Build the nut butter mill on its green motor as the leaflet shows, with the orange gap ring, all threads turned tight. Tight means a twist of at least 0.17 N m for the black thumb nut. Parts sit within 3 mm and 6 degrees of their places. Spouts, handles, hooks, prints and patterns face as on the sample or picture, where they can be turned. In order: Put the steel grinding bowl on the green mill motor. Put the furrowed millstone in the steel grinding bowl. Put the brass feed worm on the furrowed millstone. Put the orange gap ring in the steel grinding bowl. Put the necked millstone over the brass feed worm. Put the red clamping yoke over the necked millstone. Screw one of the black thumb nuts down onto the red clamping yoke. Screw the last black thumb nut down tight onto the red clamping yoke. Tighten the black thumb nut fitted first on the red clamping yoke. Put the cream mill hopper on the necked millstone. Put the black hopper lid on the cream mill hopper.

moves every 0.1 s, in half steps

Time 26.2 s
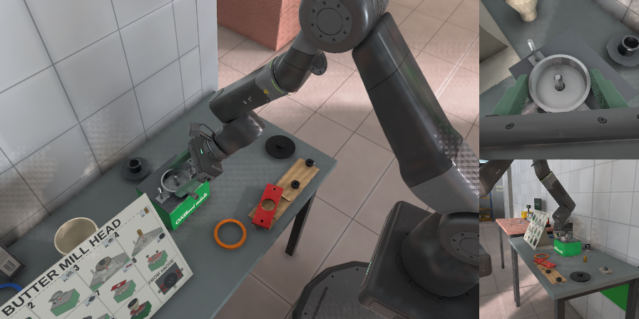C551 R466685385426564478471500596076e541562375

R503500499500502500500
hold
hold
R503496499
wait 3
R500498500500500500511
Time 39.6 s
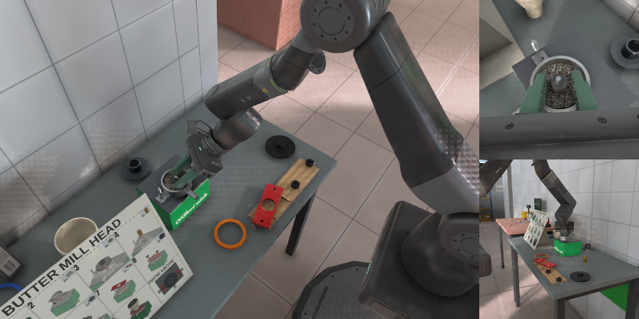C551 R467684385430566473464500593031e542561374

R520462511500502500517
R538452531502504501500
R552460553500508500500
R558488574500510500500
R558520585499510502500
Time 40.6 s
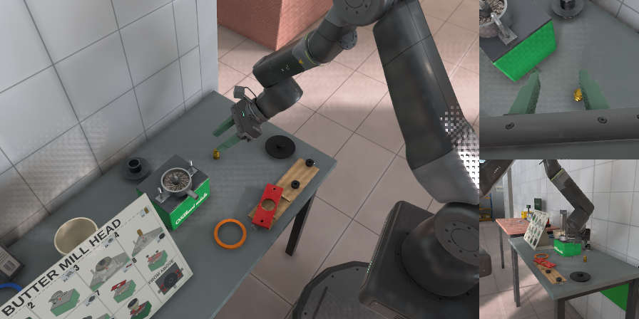C551 R493688422426565483478500598048e557563395

R541558562502508501500
R525556538500506500500
R512546515500504500500
R502526501
hold
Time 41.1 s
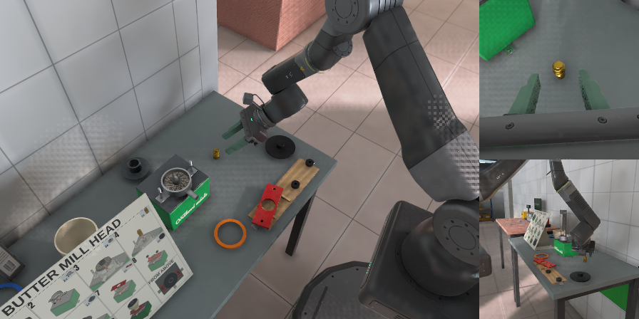C551 R497700429426565486482500598048e558574405

hold
hold
R501498498
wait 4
R499498497
hold
hold
hold
R489512494
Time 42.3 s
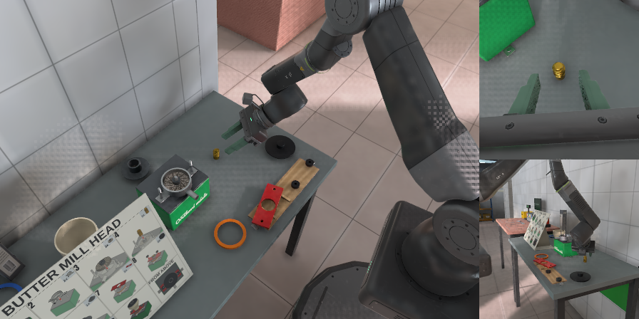C551 R497700429426565486482500598048e558574405

R477526492
R471532493
R473530493
R477526492
R483520494
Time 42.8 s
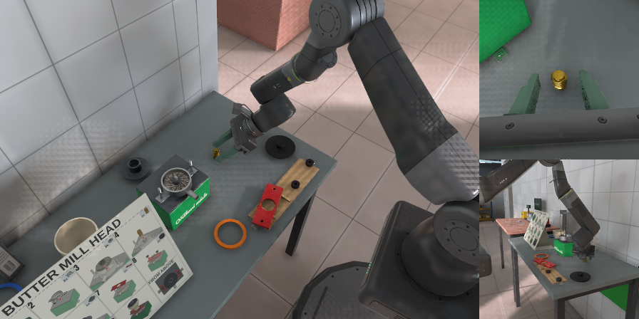C551 R490708427426565486482500598048e553581406

hold
hold
R501498498
R501498498500500500460
R501498498501500498460
R501498498500500500460
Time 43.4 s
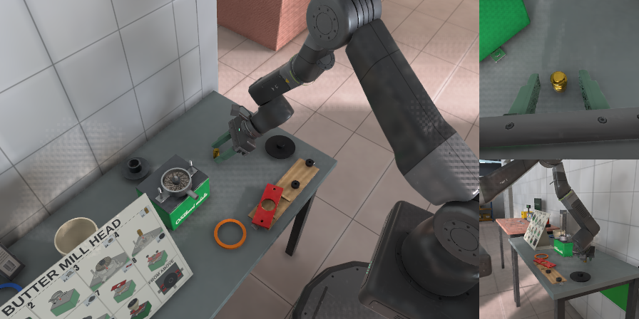C551 R489709427426566486482500598048e552582406

hold
hold
R501498498500500500469
hold
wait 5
R501476498
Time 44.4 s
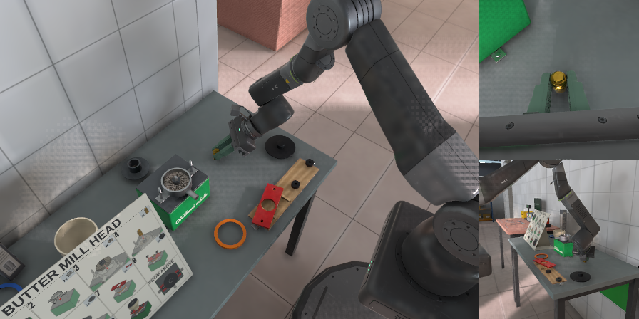C551 R489709427426565486482501598019e552582406

R501450498502502501500
R499420496502504501500
R497402491500506500500
R488394479500508500500
R480400464500508500500
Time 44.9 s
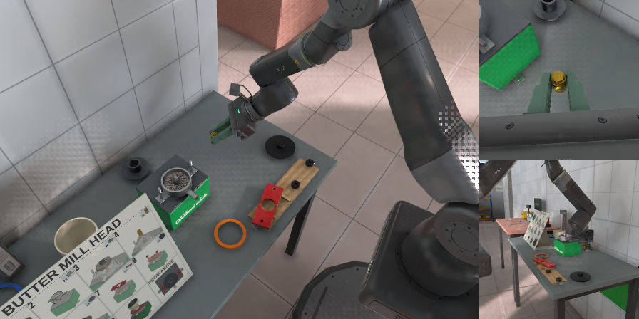C551 R488686424425565491487500599019e556565396

R469412446500510500500
R462426429500512500500
R456446416500512500500
R452460410500512500500
R448470407500512500500
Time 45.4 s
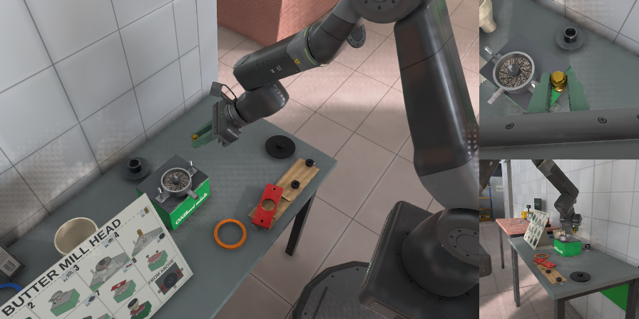C551 R476670404425566499498500600019e556550375

R451476406500512500500
R454492411500510500500
R461508422499510502500
R474526451499508502500
R490534480500504500500
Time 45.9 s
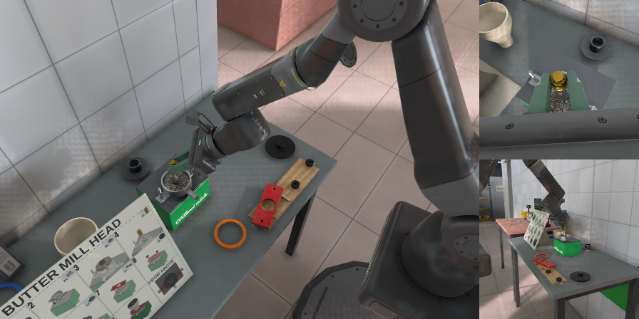C551 R466672386425566506507500600019e549548363

R501524498
hold
R503498499
hold
hold
R502498501
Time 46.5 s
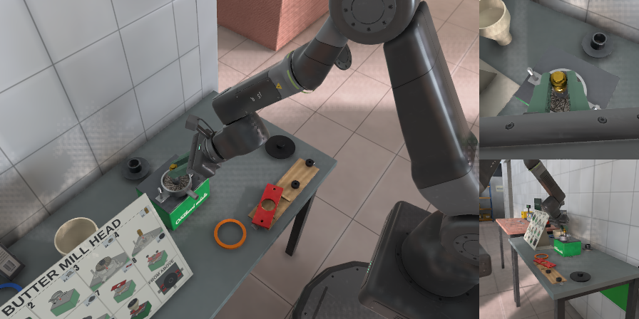C551 R466674385425566506507500600019e548550364

hold
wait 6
R503502499
R503506499
R502510501
R502510501
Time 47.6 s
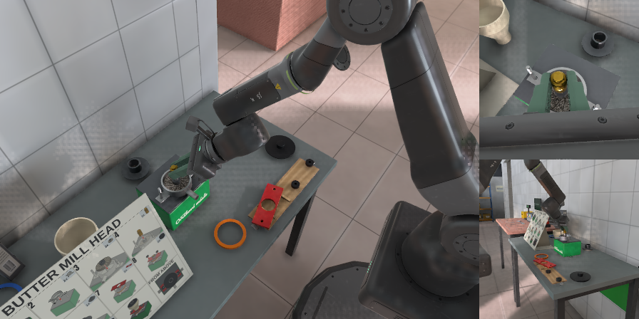C551 R466676386425566506507500600019e547551365

R502510501
R503510499
R503510499
R503510499
R503510499
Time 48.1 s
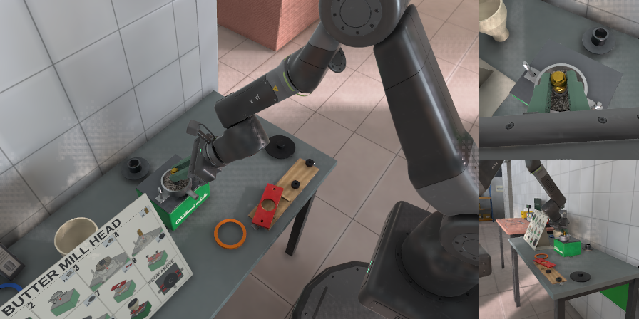C551 R466679386425566506507500600019e545554367

R503506499
hold
hold
R501498498500500500500
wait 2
R502498501
R502498501500500500512
hold
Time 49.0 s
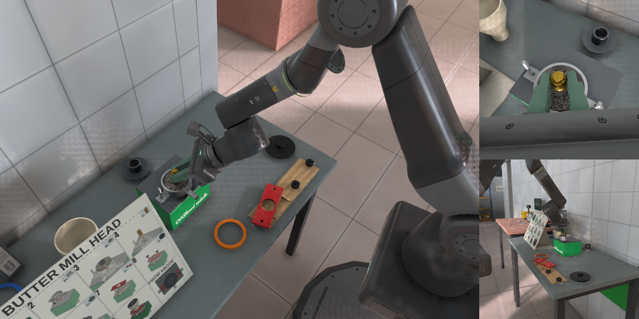C551 R466679386425565505507500600019e545554367

hold
hold
hold
hold
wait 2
R511484497500496500500
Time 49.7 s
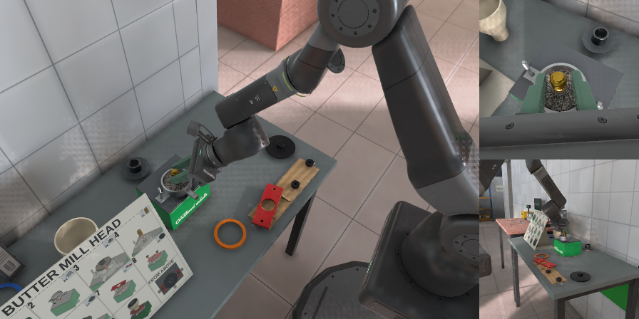C551 R466679386425566505507500600031e545554367

R523470493500492500540
R546468481501486498540
R567482469499480497540
R580510463499478497540
R581536459501476498540
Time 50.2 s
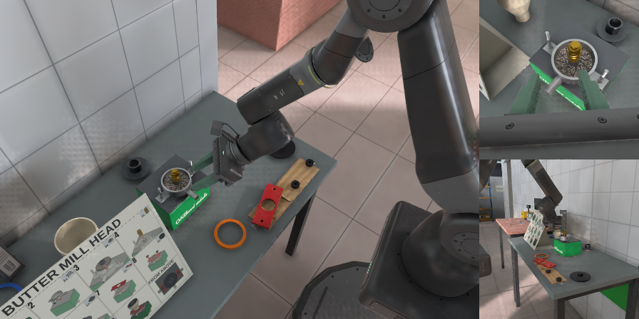C551 R482676379426567493491500600059e553548367

R580550457501476496540
R580552455499476496531
R582554455499476497500
R579554459501476498500
R566562465501478498500
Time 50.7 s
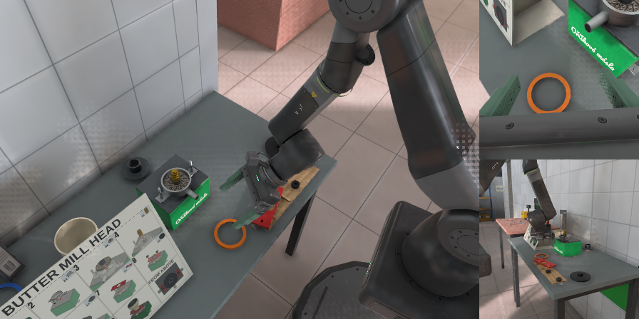C551 R502691368431569478469500595100e551555378

R550566470501482498500
R529558482501488498500
R513542492501492498500
R505522497
hold
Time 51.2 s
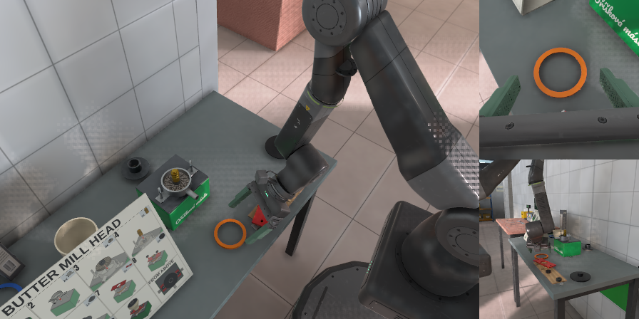C551 R508703365434570473462500592100e545567387

hold
hold
R489512494
R480526491
R477532488
R478528489
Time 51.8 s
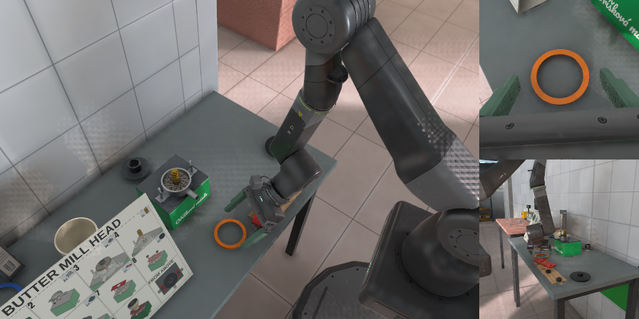C551 R504707364434570472462500592100e541572387

R482522492
R487518494
R493508496
R499502497
hold
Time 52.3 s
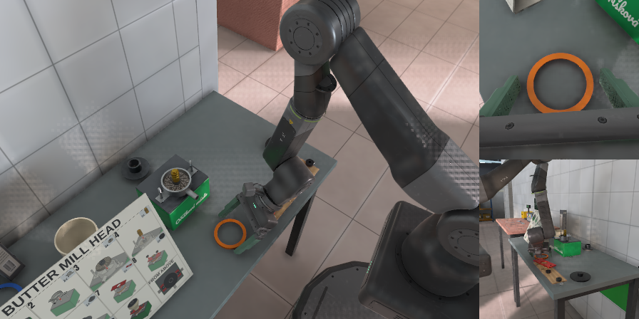C551 R501711362434570473462500592100e537576387

R502498501500500500477
hold
hold
R501500498
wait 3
R503500499500500500494
hold
hold
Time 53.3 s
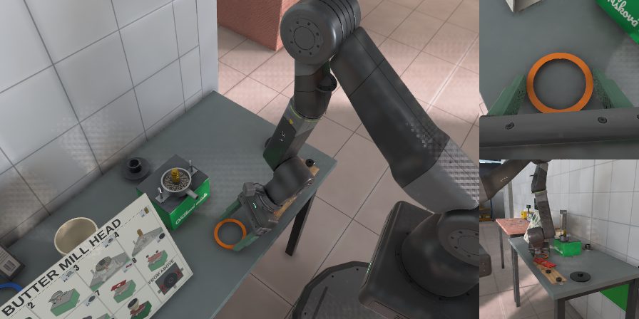C551 R501711362434570473462500592083e537576387

R501478498500498500500
R501454498500496500500
R498426499500496500500
R495410503500494500500
R484400510500492500500
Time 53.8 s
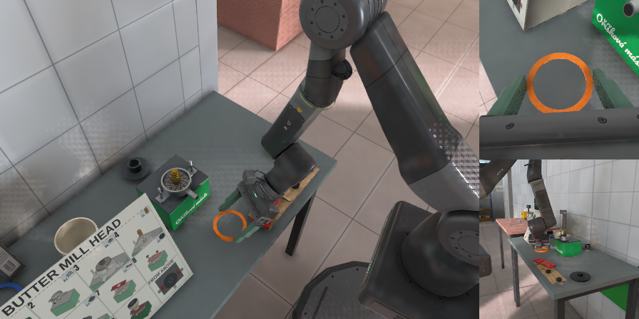C551 R501697363435570470459500591083e544562379

R472402516500490500500
R458410526500490500500
R446418535500488500500
R436430542500488500500
R428442546502488501500
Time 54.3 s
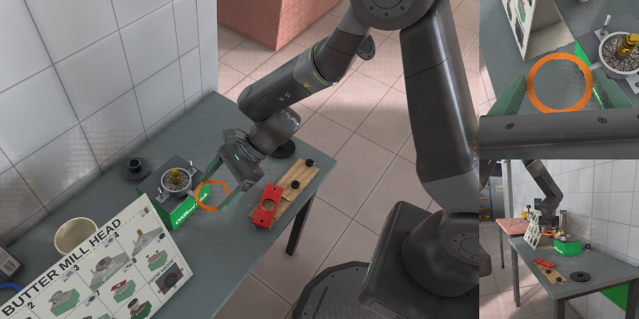C551 R489674370438570463449500586083e554547367

R425452549502488501500
R424458551500488500500
R427474548500488500500
R436492542500488500500
R460514527499492502500
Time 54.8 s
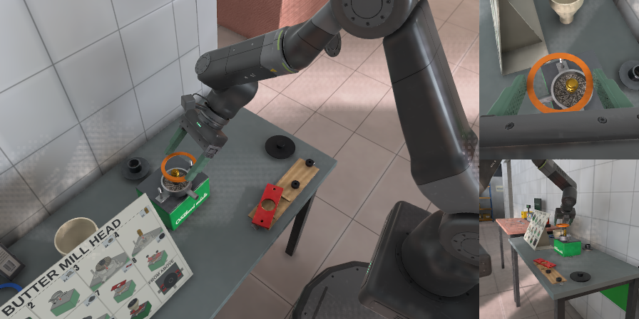C551 R469666383444570457439501580083e548552369

R484528511501496503500
R497522501
hold
hold
hold
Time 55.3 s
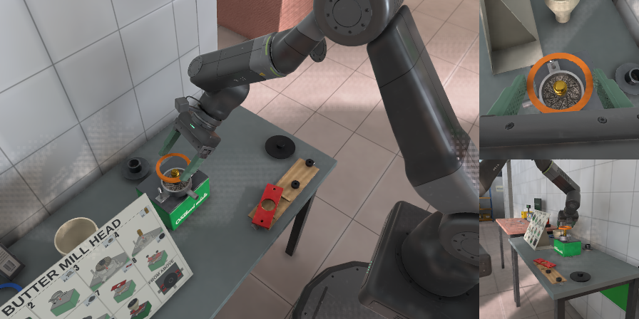C551 R467670385444570456438499578083e545556371

hold
R501516498
R501534498501500498500
R501546498
R502544501500500500500
R502536501
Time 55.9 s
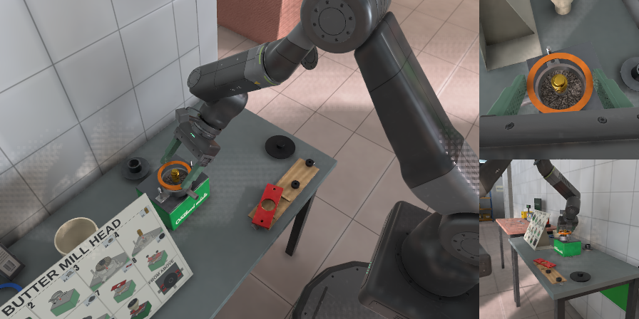C551 R467679385444570456438500578083e541561374

R502526501
R503518499
R501512498
R501508498
hold
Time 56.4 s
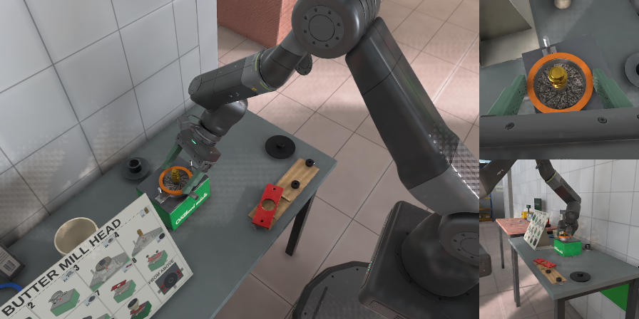C551 R466684385444570456438500578083e539564375

hold
R501498498500500500500
hold
hold
hold
R501498498500500500512
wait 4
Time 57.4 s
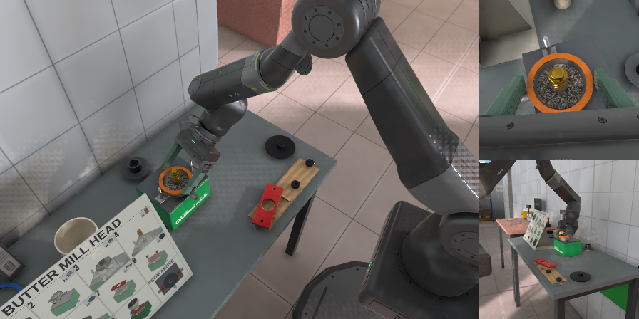C551 R466683385444570456438500579095e539564375

R502500501
hold
hold
hold
R507480504
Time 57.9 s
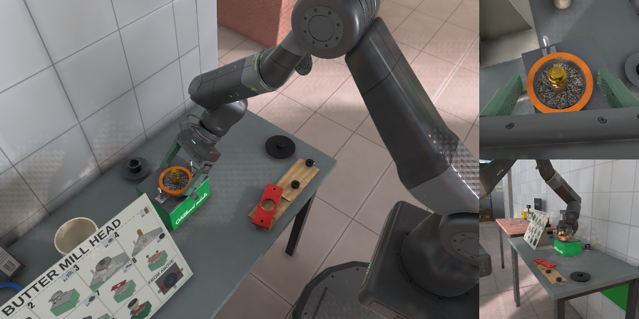C551 R467683385444570456438500578095e539564375

R511460512500502500465
R506436525499504502500
R493426540497504503500
R467440556496506505500
R444468568496508505500
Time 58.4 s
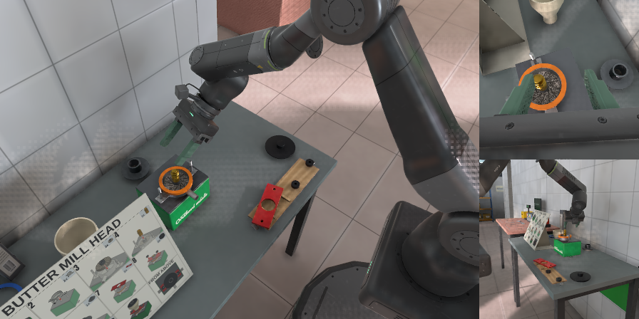C551 R463668395440568457441500581060e545559376

R428494571496508505500
R423512567498508506500
R425532562498508506500
R431548557498508506500
R442566548496508505500
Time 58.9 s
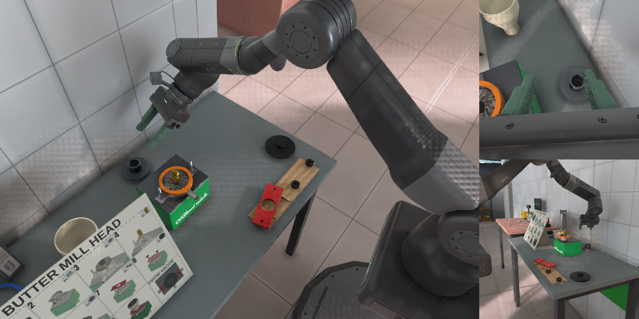C551 R443676413435564459447500585060e536576385

R456582536498508506500
R474592521499506504500
R487590508499504504500
R495570503499504502500
R500548500
